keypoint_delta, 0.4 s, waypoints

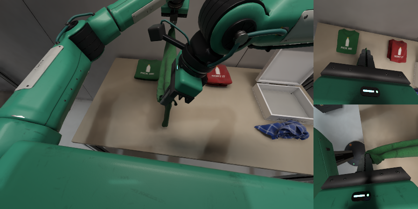R 23 272 204, -39 92 -1, 12 6 99, 2. L 82 273 679, 6 85 53, 99 0 -13, 3. Base. Head 8 55. Camera 1474, 0 82 57, 100 0 0

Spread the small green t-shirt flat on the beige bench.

R496500501501500503500500494 L496500501496500500505500499 B500487500
